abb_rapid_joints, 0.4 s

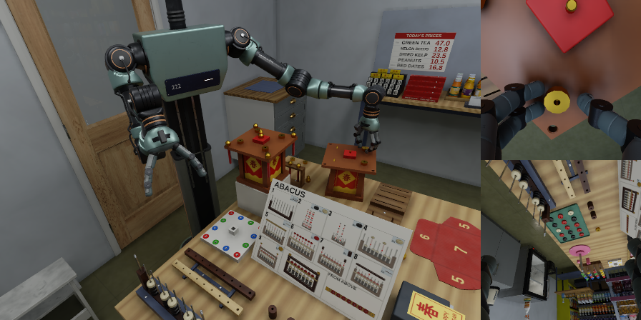R joints 19 0 127 0 -111 -90, 541 -238 398, 56 0 -83, 0 100 0, 126, tips 0 -75 146, 12 74 147, -12 74 147. L joints 32 42 51 34 -90 -28, 503 601 197, 0 0 -100, -100 6 0, 32, tips 0 25 146, 12 -24 147, -12 -24 146. Torso joints 935. Base. Camera 1142 -350 795, -76 39 -52, 50 86 -8
T_ROB_R: MoveAbsJ [18.7,0.4,126.6,0.4,-110.9,-89.7], vmax, fine, tool0;
T_ROB_R: g_MoveTo 126.1;
T_ROB_R: Set_thumb [0.0,-74.9,145.6];
T_ROB_R: Set_index [11.5,73.7,146.7];
T_ROB_R: Set_middle [-11.5,73.7,146.7];
T_ROB_L: MoveAbsJ [32.0,41.7,50.5,34.2,-90.3,-28.5], vmax, fine, tool0;
T_ROB_L: g_MoveTo 31.8;
T_ROB_L: Set_thumb [0.0,25.0,145.5];
T_ROB_L: Set_index [11.5,-23.9,146.6];
T_ROB_L: Set_middle [-11.5,-23.9,146.4];
Set_torso [934.6];
Set_base [0.0,0.0,0.0];

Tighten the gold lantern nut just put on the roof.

T_ROB_R: Set_index [11.5,73.6,146.8];
T_ROB_R: Set_middle [-11.5,73.6,146.8];
T_ROB_L: MoveAbsJ [32.2,41.4,50.4,34.0,-90.3,24.4], vmax, fine, tool0;
T_ROB_L: g_MoveTo 32.3;
T_ROB_L: Set_thumb [0.0,25.1,145.5];
T_ROB_L: Set_index [11.5,-23.7,146.6];
T_ROB_L: Set_middle [-11.5,-24.4,146.3];
